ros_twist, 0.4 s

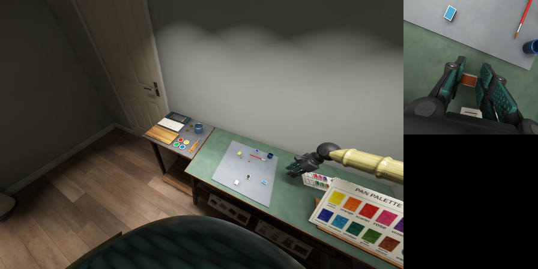R 729 -308 105, 0 29 -96, 100 -4 -1, 29. Camera 127 30 825, 67 27 -69, 38 -93 0

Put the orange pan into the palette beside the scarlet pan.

twist: {linear: {x: 0.125, y: -0.197, z: -0.016}, angular: {x: 0.00, y: -0.01, z: 0.10}}
gripper: {position: 0.023}
